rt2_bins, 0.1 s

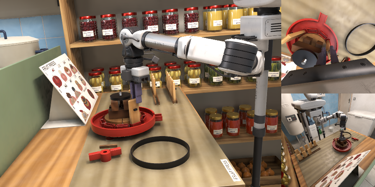R 682 94 140, 1 0 -100, -60 80 0, 14. Base. Camera 669 1052 432, 0 -96 -27, -100 2 -8

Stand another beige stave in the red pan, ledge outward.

0 128 128 128 128 128 128 223 128 128 128
